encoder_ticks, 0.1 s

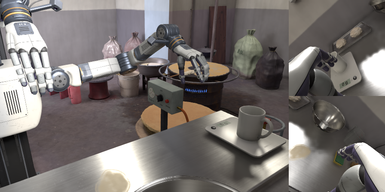R joints 124 2 -76 71 -97 103 -113, 524 76 276, 0 0 -100, 100 0 0, 96, tips 15 -12 123, 21 106 124, 4 106 125, -13 107 122, -28 104 102. L joints 3 92 29 85 93 -66 -4, 517 592 179, 33 0 -95, -95 0 -33, 82, tips 15 3 125, 18 -97 127, 5 -90 125, -13 -86 123, -27 -73 110. Torso joints 458. Base. Camera 1126 -34 455, -77 52 -37, 57 82 -1
3462,2076,1188,2854,940,3215,765,96,15,-12,123,21,106,124,4,106,125,-13,107,122,-28,104,102,2082,3093,2379,3018,3107,1294,2001,82,15,3,125,18,-97,127,5,-90,125,-13,-86,123,-27,-73,110,458,0,0,2048

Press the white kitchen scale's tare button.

3462,2076,1188,2854,940,3215,765,96,15,-12,123,21,106,124,4,106,125,-13,107,122,-28,104,102,2083,3093,2379,3018,3107,1294,2002,96,15,12,123,21,-106,124,4,-106,125,-12,-103,122,-28,-102,103,458,0,0,2048
